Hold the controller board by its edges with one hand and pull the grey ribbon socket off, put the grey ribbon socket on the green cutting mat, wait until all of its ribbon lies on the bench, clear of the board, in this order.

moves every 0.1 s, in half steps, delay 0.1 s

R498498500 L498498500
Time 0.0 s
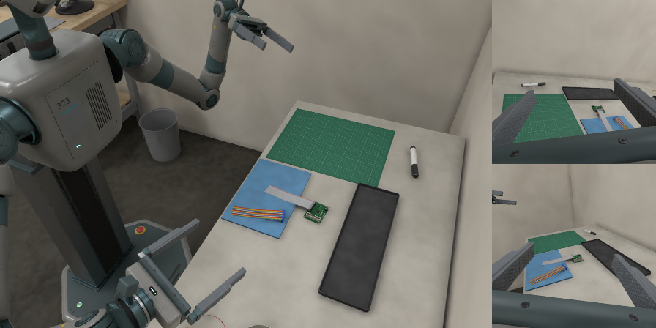C543 R480664367569511572568524431128e359697331 L519643536563517424435459436128e448711581

Le489496514
Le472492535
Le456486554
Le449480562
Le447476564
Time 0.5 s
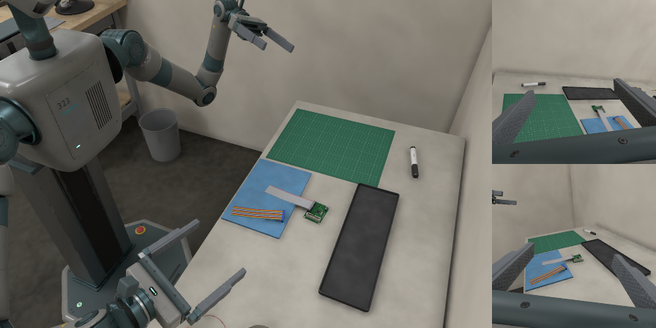C543 R480664367569511572568524431128e359697331 L519643536563517424435459436128e445710585

Le447472562
Le449468560
Le449466560
Le451462558
Le453460556
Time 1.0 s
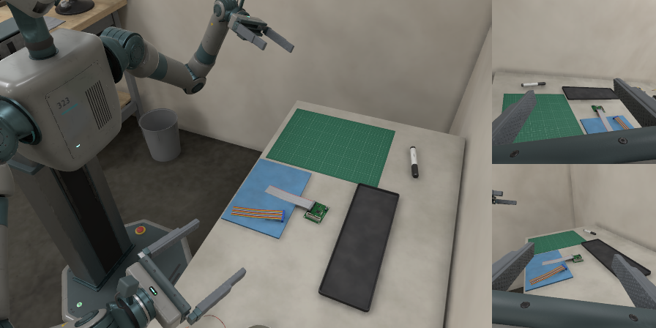C543 R480664367569511572568524431128e360696331 L519643536563517424435459436128e434704598

Le456456554
Le458454550
Le460452548
Le462450546
Le464448544
